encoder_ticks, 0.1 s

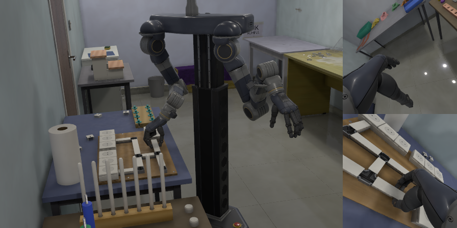R joints 24 -27 -62 106 -60 -85 80, 285 -74 33, 1 1 -100, 70 -71 0, 27, tips 15 23 125, 24 65 126, 7 65 125, -10 43 56, -22 42 51. L joints 105 27 -49 120 16 -99 16, 267 538 215, 0 0 -100, -50 -87 0, 96, tips 15 12 123, 21 -106 124, 4 -106 125, -13 -107 122, -28 -104 102. Torso joints 652. Base. Camera 1607 1015 772, -76 -56 -33, -58 81 -6
2326,1736,1342,3254,1361,1083,2964,27,15,23,125,24,65,126,7,65,125,-10,43,56,-22,42,51,3246,2359,1488,3408,2227,922,2228,96,15,12,123,21,-106,124,4,-106,125,-13,-107,122,-28,-104,102,652,0,0,2048

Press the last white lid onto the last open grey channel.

2329,1736,1334,3258,1360,1076,2961,35,15,19,125,24,70,126,7,70,125,-10,42,57,-22,41,52,3246,2360,1489,3408,2228,922,2228,96,15,12,123,21,-106,124,4,-106,125,-13,-107,122,-28,-104,102,652,0,0,2048
